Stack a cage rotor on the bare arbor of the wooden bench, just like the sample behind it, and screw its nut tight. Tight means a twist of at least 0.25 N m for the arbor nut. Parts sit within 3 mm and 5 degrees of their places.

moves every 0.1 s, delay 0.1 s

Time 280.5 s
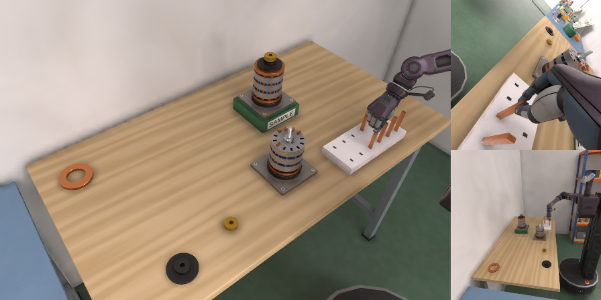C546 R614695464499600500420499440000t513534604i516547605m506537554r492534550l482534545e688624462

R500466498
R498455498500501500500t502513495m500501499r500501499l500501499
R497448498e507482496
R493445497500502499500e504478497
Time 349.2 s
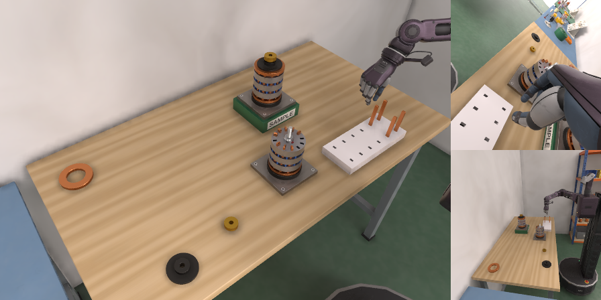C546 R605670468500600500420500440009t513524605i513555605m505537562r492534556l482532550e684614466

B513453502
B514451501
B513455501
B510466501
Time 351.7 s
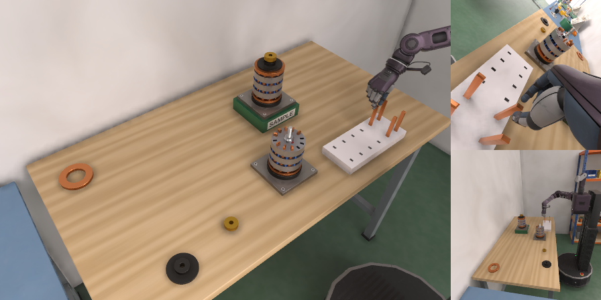C546 R621694491500600500420500440009t513524605i513555605m505537562r492534556l482532550e697624491

hold
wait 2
Rt500506500i501495500
hold
Rt500506500i500495500
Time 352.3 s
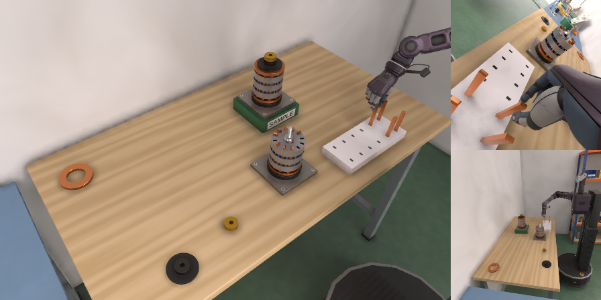C546 R622695491500600500420500440008t513525605i513554605m505537562r492534556l482532550e696625491

Rt500506500i500495500
Rt500505500i500495500
Rt500506500i501495500
Rt501504498i501496498
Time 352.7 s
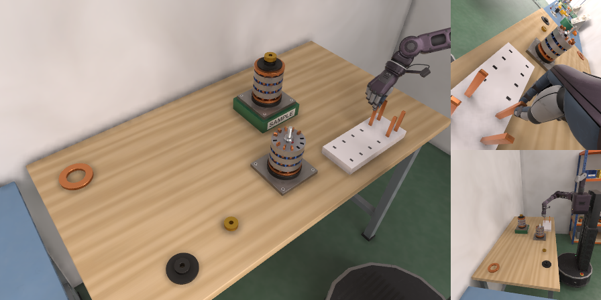C546 R622695491500600500420500440000t513532605i513548606m505537562r492534556l482532550e696625491

Rt501509496i502491496m500500498r500500498l500501498
Rt501514494i502486494m500500497l501500498
Rt501515494r500500497l501500498
Rm500500497l501500498
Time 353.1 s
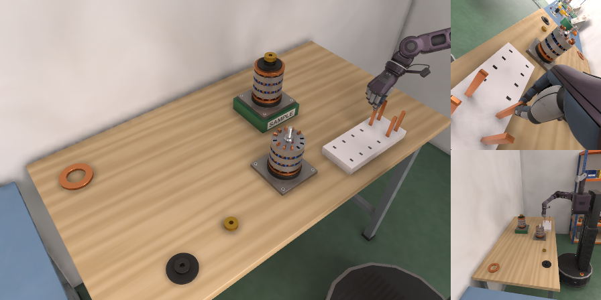C546 R622695491500600500420500440000t513533604i514547605m505537560r492534554l482533549e696625491

R500498499r500500498
R500493499m500500497r500500498l500500498
R499486499r500500498l500500498
R499475498
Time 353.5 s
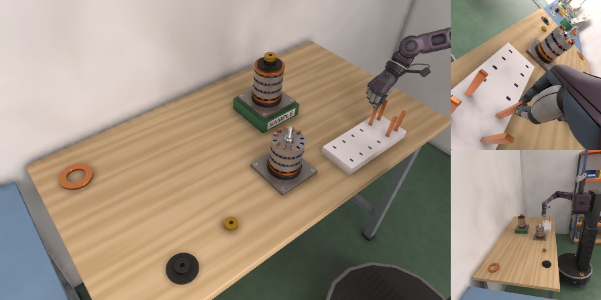C546 R622695491500600500420500440000t512533604i513547605m505537557r492534552l483533547e697625491

R498466497t502514495m500500498r500500498l500501498
R494461494
R486464489e495483501
R474475481m500500498r500501498l500501499e483485504
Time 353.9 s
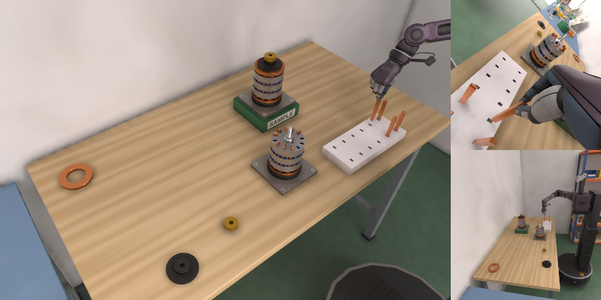C546 R621683491500600500420500440000t512534604i513547605m506537555r492534550l482534544e699620490

R463487473499501500500e472488506
R455493468e463492507
R454492466499501501500e461490505
R455486466e459486502
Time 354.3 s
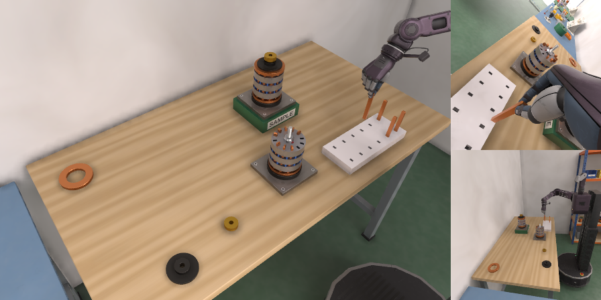C546 R608676482500600499420500440000t512534604i513547605m506537553r492535548l482535543e689615492

R457481467499501501500m500501499r499501499e459484499
R456475467
R456474468499501502500
R456474468
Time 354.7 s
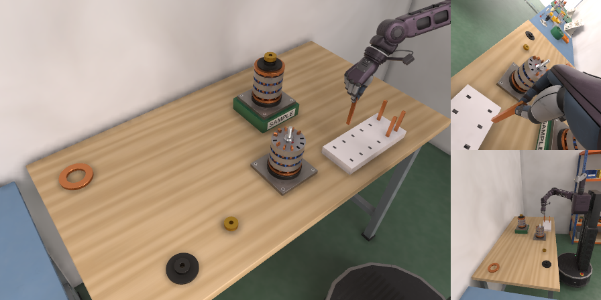C546 R591670469499600498419498441000t512534604i513547605m506538553r491535547l482535543e672609492

R457476468e458482489
R457477468500501501500e456481485
R456479467e457484483
R455485466499502501500e457491481
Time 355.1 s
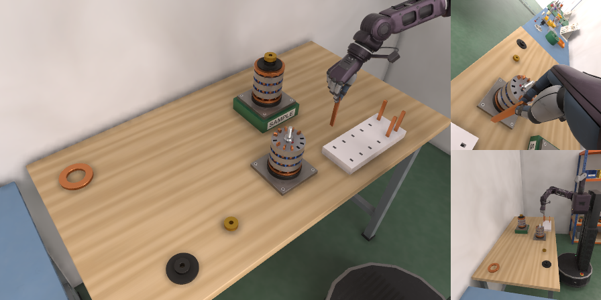C546 R574660457498600498419497442000t512534604i513547605m506538552r491535547l482535543e655602487

R455490466e456495478
R456498467499501502500e458500477
R461502471
R473508479
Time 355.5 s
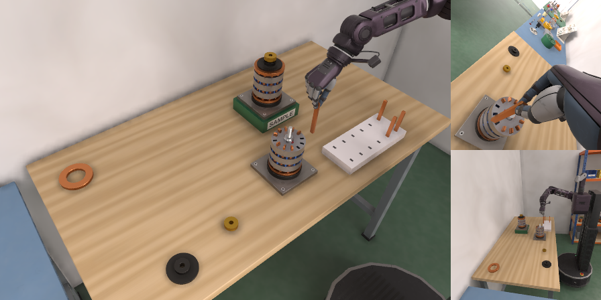C546 R557656444497600496418496443000t512534604i513547605m506538552r491535547l482535543e638600479

R485512488
R494514495
R499511498
R501506500
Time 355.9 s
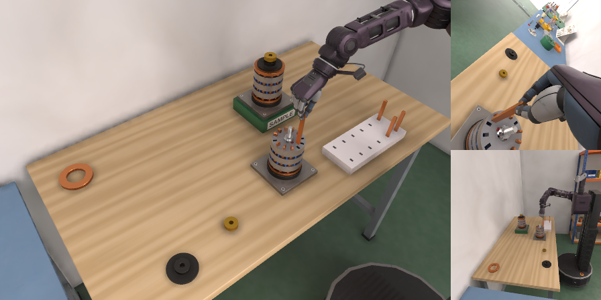C546 R549660438496600496418495443000t512534604i513547605m506538552r491535547l482535543e630603474

R501502499
Rt503513495r500501500
hold
hold
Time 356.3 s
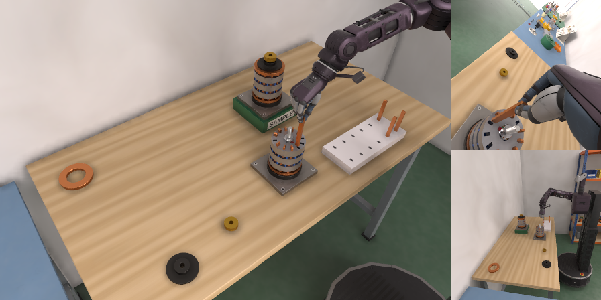C546 R549662438496600496418495443000t512534604i513547605m506538552r491536547l482535543e630604474

R501500499
R502501500
R503501500
R503502500
